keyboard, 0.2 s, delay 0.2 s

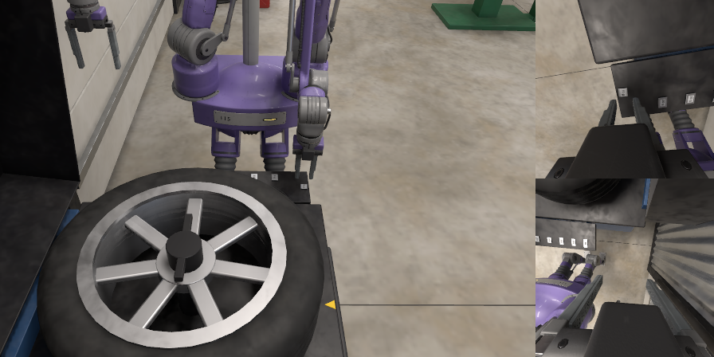R -412 524 1012, 0 100 0, -100 0 -2, 80. L 131 825 947, 1 99 12, -100 0 5, 29. Camera 1575, 2 67 75, 100 -3 0

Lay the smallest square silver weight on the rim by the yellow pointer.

L> f12 i1
